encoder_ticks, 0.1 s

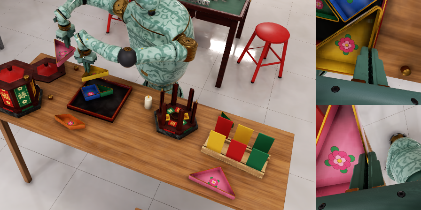R joints 62 81 -41 122 132 -124 -24, 410 -395 124, 0 -1 -100, -96 -27 1, 3. L joints 111 -16 -97 70 131 -101 -38, 447 -154 112, -1 0 -100, 43 -90 -1, 3. Torso joints 218. Base. Camera 1182 1063 1335, -50 -46 -73, -72 70 5
2753,2971,1577,3441,3548,637,1774,3,3308,1869,944,2849,3543,895,1615,3,218,0,0,2048

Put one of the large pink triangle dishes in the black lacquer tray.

2753,2972,1579,3443,3547,641,1772,0,3294,1860,939,2840,3527,905,1612,0,218,0,0,2048
